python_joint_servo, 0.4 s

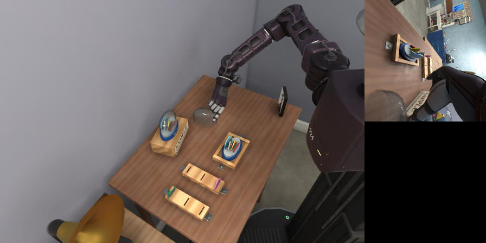R joints 85 94 -119 108 -37 34 44, 367 -331 112, 56 6 -83, -8 100 3, 60, tips 12 -10 103, 13 88 104, 5 36 62, -8 33 55, -18 33 50. Torso joints 876. Base. Camera 429 400 901, 6 -66 -75, -100 1 -9
arm.servo_j([1.487, 1.649, -2.072, 1.887, -0.654, 0.600, 0.760])
arm.gripper.move(0.060)
arm.move_thumb(0.012, -0.010, 0.103)
arm.move_index(0.013, 0.088, 0.104)
arm.move_middle(0.005, 0.036, 0.062)
arm.move_ring(-0.008, 0.033, 0.055)
arm.move_little(-0.018, 0.033, 0.050)
torso.move(0.876)
base.move(0.000, 0.000, 0.000)

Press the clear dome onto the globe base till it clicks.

arm.servo_j([1.477, 1.690, -2.125, 1.902, -0.513, 0.285, 0.709])
arm.move_index(0.013, 0.089, 0.104)
arm.move_ring(-0.009, 0.033, 0.055)
arm.move_little(-0.017, 0.033, 0.049)
